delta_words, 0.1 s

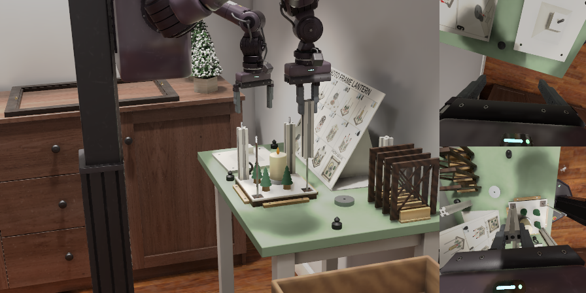R 212 433 1616, 0 100 0, -97 0 -24, 25. L 94 546 2089, 0 100 0, -90 0 -43, 110. Base. Camera 682, -1 31 95, 100 4 0

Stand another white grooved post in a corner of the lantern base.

R left 1 down 36 tipaway 0 close 25 L right 0
